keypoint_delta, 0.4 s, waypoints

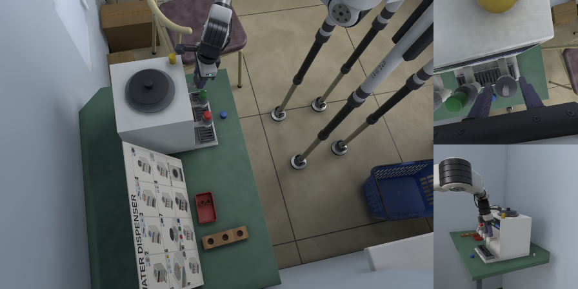R -14 951 594, -20 98 -3, -20 -1 98, 48. Base. Camera 1121, 5 94 35, 100 -5 0

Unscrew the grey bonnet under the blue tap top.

R500501500495500524505501477 B500500500
